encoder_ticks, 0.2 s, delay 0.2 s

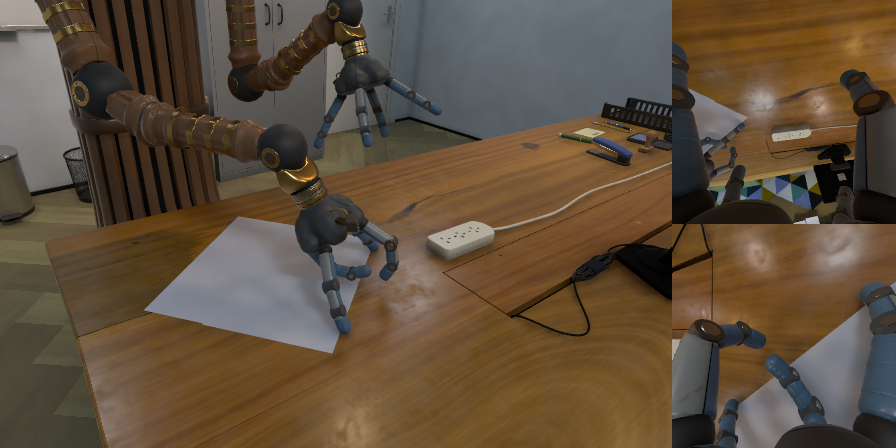R joints -11 25 -15 67 13 -59 167, 797 73 7, 43 32 -84, -68 -50 -54, 10, tips 0 -47 169, 128 2 169, 0 -17 150, -129 1 170. L joints 4 -5 6 132 1 -102 -63, 548 327 178, 41 7 -91, -56 81 -19, 195, tips 0 110 179, 146 0 157, 0 -110 179, -146 0 157. Torso joints 447. Camera 1273 -401 489, -67 57 -48, 63 78 4
1922,2328,1875,2806,2200,1382,3943,10,0,-47,169,128,2,169,0,-17,150,-129,1,170,2093,1987,2121,3547,2058,888,1332,195,0,110,179,146,0,157,0,-110,179,-146,0,157,447

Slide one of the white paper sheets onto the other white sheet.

1963,2229,1875,2951,2184,1297,3922,10,0,-46,169,130,-3,168,0,-18,150,-134,-2,166,2092,1988,2120,3547,2057,887,1332,195,0,109,179,146,0,158,0,-110,179,-146,0,157,446
